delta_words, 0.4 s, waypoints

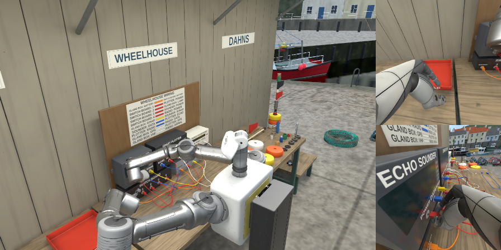R -353 986 1458, -45 78 43, 69 0 72, 2, tips 17 38 134, 19 64 135, 7 49 67, -11 47 60. L -346 915 1037, 12 91 40, 96 0 -29, 16, tips 15 -28 134, 16 -74 135, 7 -47 80, -11 -44 71. Base. Camera 1168, -1 38 92, 100 3 0

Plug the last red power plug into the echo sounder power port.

R left 4 down 1 away 3 tipaway 0 close 2t503529487i504471486m500500500r500500500 L left 1 down 1 tipaway 0 open 1t500500500i500500500m500500500r500500499 B500501500
